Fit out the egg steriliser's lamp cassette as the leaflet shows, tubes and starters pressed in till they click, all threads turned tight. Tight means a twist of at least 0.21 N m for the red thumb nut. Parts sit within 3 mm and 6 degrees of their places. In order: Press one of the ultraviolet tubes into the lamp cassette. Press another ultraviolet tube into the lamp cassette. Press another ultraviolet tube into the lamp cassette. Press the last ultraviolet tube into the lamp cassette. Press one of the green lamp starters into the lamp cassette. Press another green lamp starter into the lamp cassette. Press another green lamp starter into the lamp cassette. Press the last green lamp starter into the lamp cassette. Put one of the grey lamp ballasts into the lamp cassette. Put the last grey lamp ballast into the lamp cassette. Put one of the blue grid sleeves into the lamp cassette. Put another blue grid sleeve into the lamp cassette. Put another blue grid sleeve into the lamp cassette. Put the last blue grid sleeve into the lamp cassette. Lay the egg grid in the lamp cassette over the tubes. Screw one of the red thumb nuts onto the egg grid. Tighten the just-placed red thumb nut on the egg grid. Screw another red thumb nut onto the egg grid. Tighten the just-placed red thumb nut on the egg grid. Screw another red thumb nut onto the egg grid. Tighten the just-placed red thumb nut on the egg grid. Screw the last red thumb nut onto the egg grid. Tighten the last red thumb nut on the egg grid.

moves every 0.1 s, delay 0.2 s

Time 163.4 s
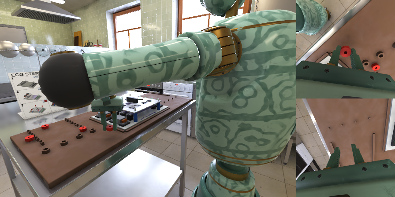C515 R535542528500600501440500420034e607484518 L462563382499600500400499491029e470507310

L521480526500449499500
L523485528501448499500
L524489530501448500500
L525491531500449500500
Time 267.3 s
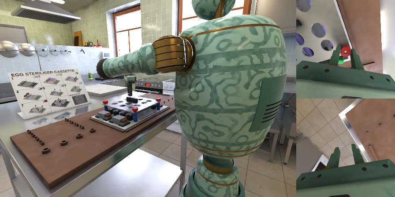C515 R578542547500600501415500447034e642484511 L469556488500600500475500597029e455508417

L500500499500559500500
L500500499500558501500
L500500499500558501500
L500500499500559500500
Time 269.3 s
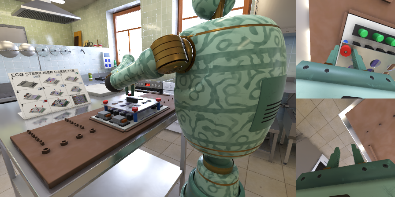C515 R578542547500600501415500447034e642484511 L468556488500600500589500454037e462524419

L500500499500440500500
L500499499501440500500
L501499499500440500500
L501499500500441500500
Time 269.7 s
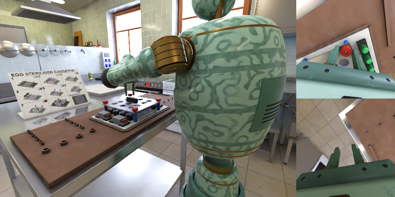C515 R578542547500600501415500447034e642484511 L468556488500600500593500537037e459519418

L500499500500441500500
L500500499500440500500
L500499499500440500500
L500499500500440500500
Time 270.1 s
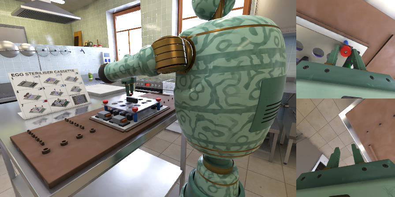C515 R578542547500600501415500447034e642484511 L468556488499600500523500597037e456512417

L500499500500441500500e498491499
L500500499500441500500
L501499499501441500500
L500499499501440500500
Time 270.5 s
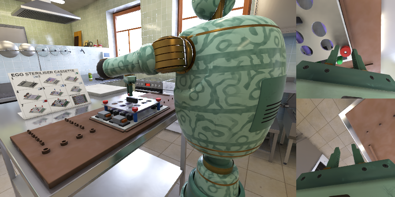C515 R578542547500600501415500447034e642484511 L468556488499600500442500581037e455507417

L500499500500440500500
L500499500500440499500
L501500500500440499500
L500499499500441500500
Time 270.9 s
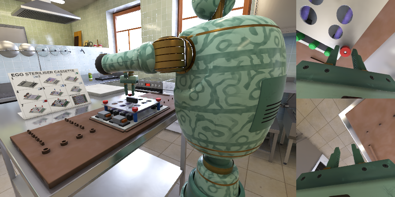C515 R578542547500600501415500447034e642484511 L468556488499600500402499519037e454503417

L500499499500444500500
L501499499500464500500
L500500499500486500500
hold
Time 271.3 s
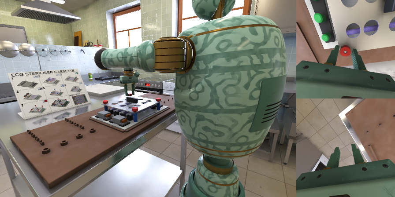C515 R578542547500600501415500447034e642484511 L469556488500600500418500442037e454498417

hold
L501499500500524500483
L501499500500548500500
L500500500500559500500
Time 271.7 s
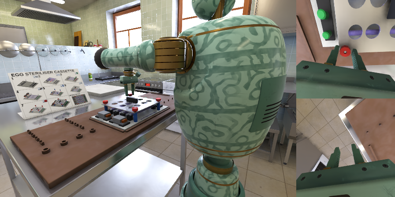C515 R578542547500600501415500447034e642484511 L468556488500600500420500441037e454497417

L500500499500560500500
L500500499500560500500
L500500499500559500500
L500500499500559500490
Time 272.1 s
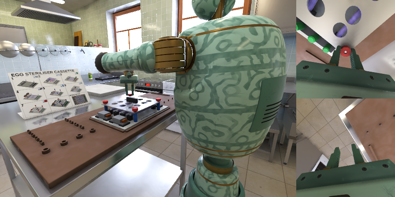C515 R578542547500600501415500447034e642484511 L469556488500600500402500520027e454502417

L500500499500560500500
L500500499500560500500
L500500499500559500500
L500500499500560500500
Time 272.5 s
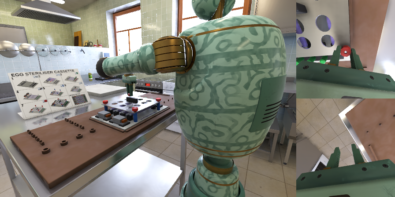C515 R578542547500600501415500447034e642484511 L469556488500600500451500587027e455507417

L500500499500560500500
L500500499500560500500
L500500499500560500500e506515501
L500500499500560500500
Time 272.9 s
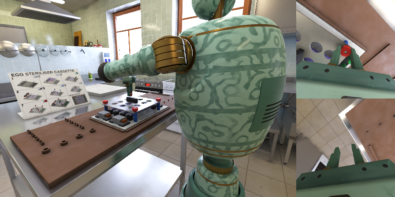C515 R578542547500600501415500447034e642484511 L468556488500600500533500594027e456512417

L500500499500560500500
L500500499500560500500
L500500499500560501500
L500500499500559501500e508515503
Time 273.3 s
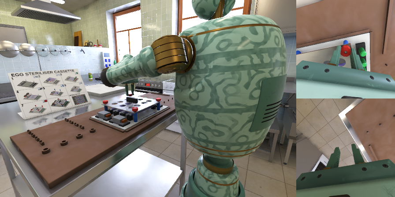C515 R578542547500600500415500447034e642484511 L468556488500600500593500536027e458518418

L500500499500560501500
L500500499500560501500
L500500499500556501500
L500500499500535501500
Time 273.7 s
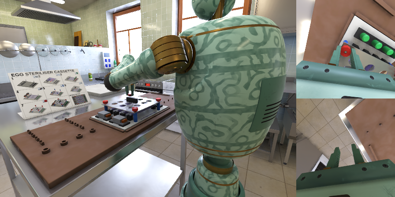C515 R578542547500600500415500447034e642484511 L468556488500600500588500453027e461523419

L500500499500514501500
hold
hold
L500500499500477501510
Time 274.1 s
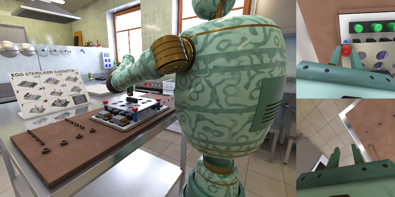C515 R578542547500600501415500447034e642484511 L468556488500600500561500421027e463526420

L499500499500454501500e494492498
L499499499500443501500
L500498500501442500500
L501499500501441500500
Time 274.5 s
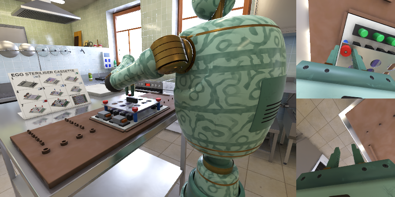C515 R578542547500600501415500447034e642484511 L468557488500600500588500452037e462524419

L501499500500442500500
L500499499500442500500
L500499499500441500500e495490498
L500500499500442500500
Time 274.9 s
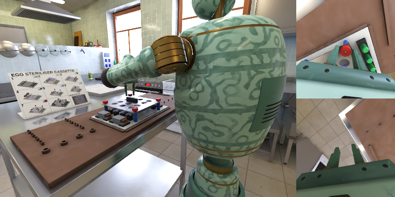C515 R578542547500600501415500447034e642484511 L468556488499600500590501543037e458517418

L500499500500442500500
L500499500500442500500
L500499500501442500500
L500500499501442500500
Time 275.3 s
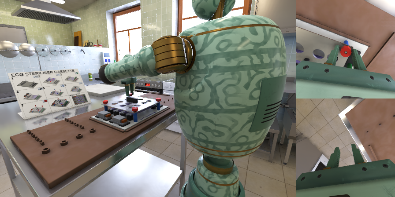C515 R578542547500600501415500447034e642484511 L468556488499600500538500593037e457514418

L500499499500442500500
L500499499500442499500
L501499500500442499500
L501500499500442500500
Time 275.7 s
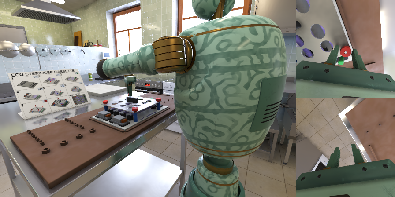C515 R578542547500600501415500447034e642484511 L468556488499600500457499590037e455509417

L500499500500442500500
L500499500500441500500
L500499499500441500500
L501499499500442500500
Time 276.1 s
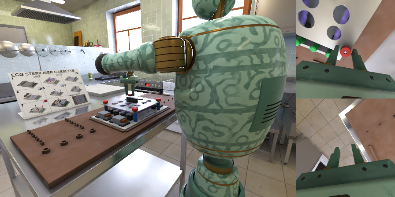C515 R578542547500600501415500447034e642484511 L468556488499600500404499528037e454503417

L500499499501442500500
L500500500501442500500
L500500499500445499500
L501499500500465499500
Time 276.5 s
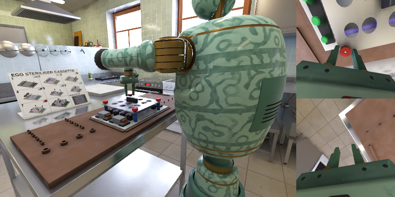C515 R578542547500600501415500447034e642484511 L468556488499600500415499447037e454498417

L500499500500487500500
hold
L500499499500500500500
hold
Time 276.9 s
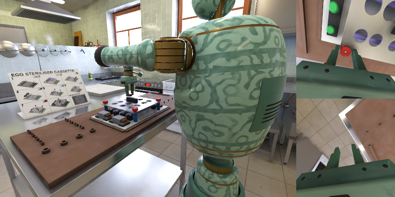C515 R578542547500600501415500447034e642484511 L468556488500600500444500417037e454495418

hold
L501500499500525500463
L501500499500549500500
L500500499500560500500
L500500499500560500500
L500500499500561500500
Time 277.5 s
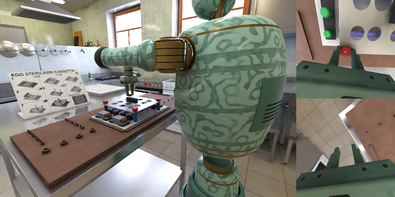C515 R578542547500600501415500447034e642484511 L469556488500600500414500449028e454498417

L500500499500561500500
L500500499500561500500
L500500499500561500500
L500500499500561500500
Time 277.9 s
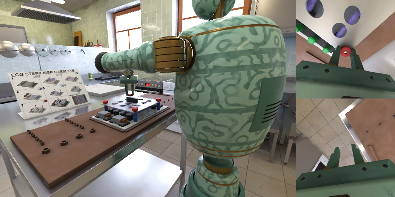C515 R578542547500600501415500447034e642484511 L469556488500600500403500522028e454503417

L500500499500561500500
L500500499500561500500
L500500499500560500500
L500500499500560500500e505516501
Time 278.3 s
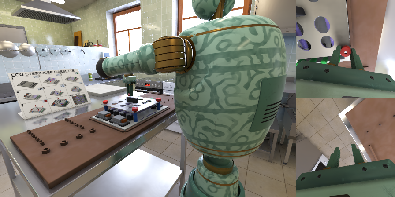C515 R578542547500600501415500447034e642484511 L468556488500600500455500589028e455508417

L500500499500559501500
L500500499500549501500
L500500499500539500500
L500500499500533500500
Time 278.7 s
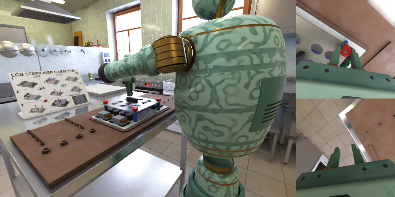C515 R578542547500600500415500447034e642484511 L468557488500600500538500592028e456514418

L500500499500530500500
L500499499500490500500
hold
hold
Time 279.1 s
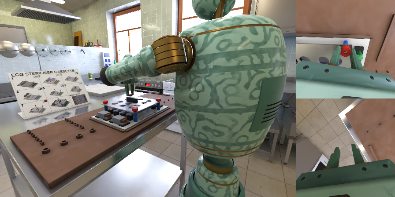C515 R578542547500600501415500447034e642484511 L468557488499600500577500563027e458516418

hold
hold
L500499499500503500500
L500499499500507500500
L500499499500509500500
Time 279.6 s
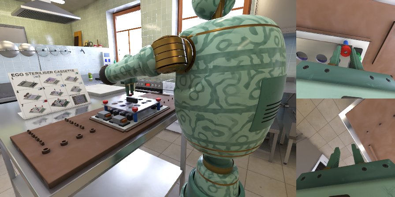C515 R578542547500600501415500447034e642484511 L468557488499600500565500576027e457515418

L500499499500508500500
L500499499500506500500
hold
hold
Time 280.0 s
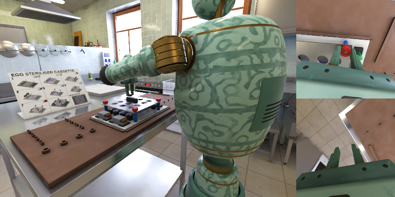C515 R578542547500600501415500447034e642484511 L468557488499600500571500570027e457516418

L500499499500502500517
L500498499
L500497499500501500500
L500495499
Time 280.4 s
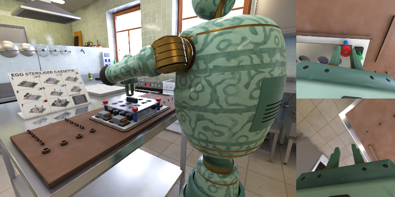C515 R578542547500600501415500447034e642484511 L468557488499600501573500569027e457516418

L500487500
L500477499
L499467495
L497462489
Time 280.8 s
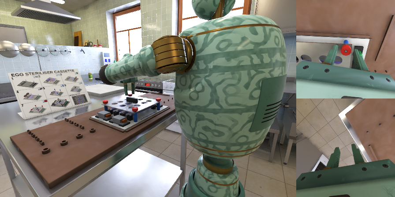C515 R578542547500600501415500447034e642484511 L468554488499600500573500568044e457514418

L493465479
L489472471
L489481472
L492488478
